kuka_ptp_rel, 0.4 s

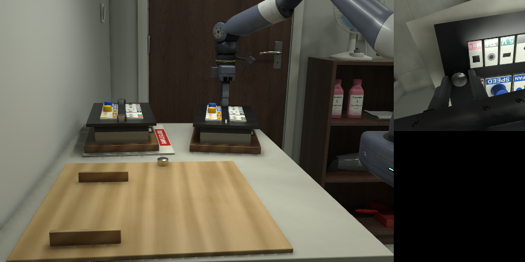R joints 53 62 48 0 71 127, 432 -488 95, 0 1 -100, 0 100 1, 34. Torso joints 504. Base. Camera 664 823 308, -11 -97 -23, -99 10 2

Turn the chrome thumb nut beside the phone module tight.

PTP_REL {A1 0.00, A2 -0.03, A3 0.01, A4 0.03, A5 0.07, A6 -51.47}
